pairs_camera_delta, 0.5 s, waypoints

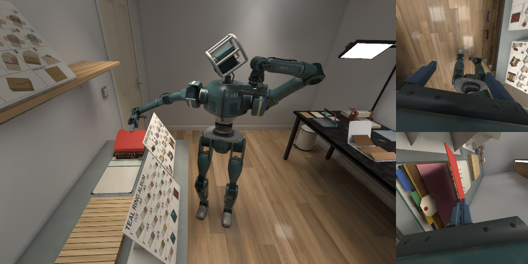R -509 -8 1372, 5 77 -63, 4 -64 -77, 0. L 263 -116 881, -2 87 50, -96 -16 24, 110. Base. Camera 1649, 2 -87 -50

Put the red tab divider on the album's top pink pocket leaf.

R: position x=+0 y=+2 z=+0 rotation rx=+0.1 ry=+0.2 rz=+0.0 grip=+1 | L: position x=+0 y=+0 z=+0 | base forward=+0 left=+0 turn_left=+0.0
